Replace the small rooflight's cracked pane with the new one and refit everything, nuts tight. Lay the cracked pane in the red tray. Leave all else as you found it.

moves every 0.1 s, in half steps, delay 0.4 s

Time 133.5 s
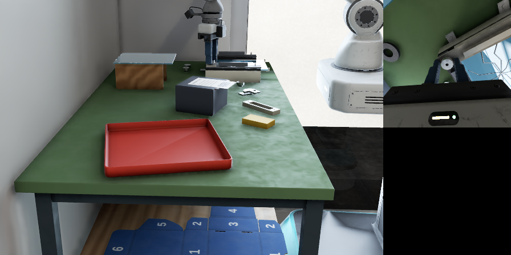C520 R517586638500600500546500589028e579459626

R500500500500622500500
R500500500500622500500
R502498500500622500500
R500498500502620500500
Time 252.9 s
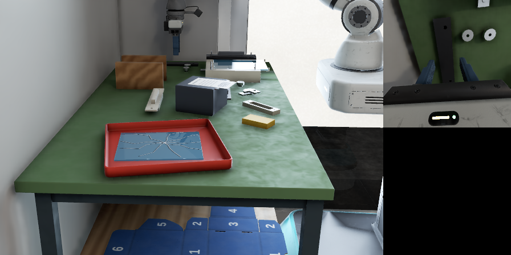C520 R485591700501600500496500400051e557493658

R500506500500498500500
R500514502
R500526502
R500532502
R500534500
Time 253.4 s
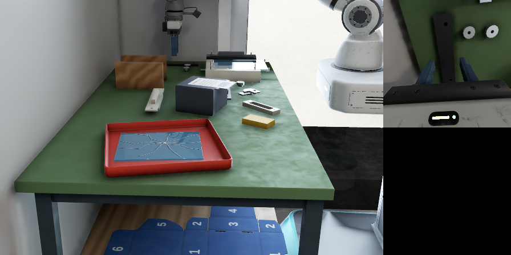C520 R484591700500600500496500400051e557493658

R498530500
R500522500
R500514500
hold
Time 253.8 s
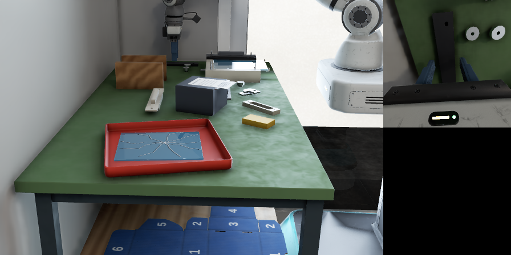C520 R484597700500600500496500400051e556496659

hold
R500500500500500500481
hold
hold
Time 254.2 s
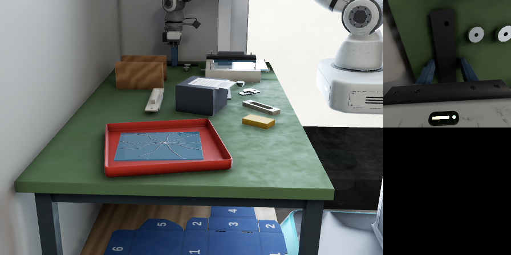C520 R484601700500600500496500400051e555499660

R500498500
hold
hold
R500498500500500500495
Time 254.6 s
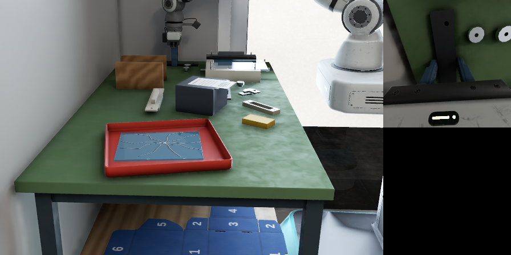C520 R484601700500600500496500400037e554499660

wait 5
R502490500
R502476500
R503452496
R508432491
R521420475
R537420456
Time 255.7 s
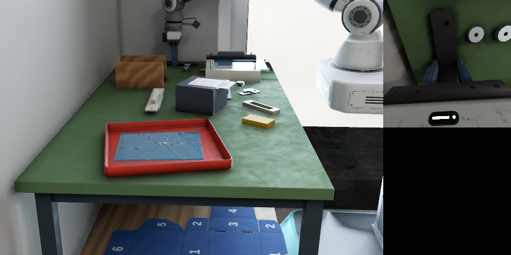C520 R484601700500600500496500400036e555498660

R558442432
R573466414
R581486403
R584492400500500500500
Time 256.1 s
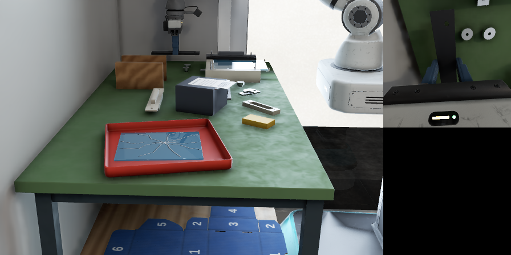C520 R485590699500600500496500400036e559490657

R586496398
R588496401
R586496400
R584496400
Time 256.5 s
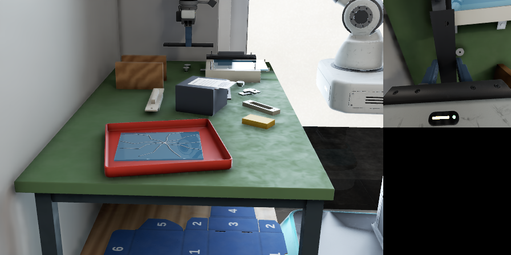C520 R500579681500600500496500400036e570472646

R584498402
R578502411
R558512432
R537520456
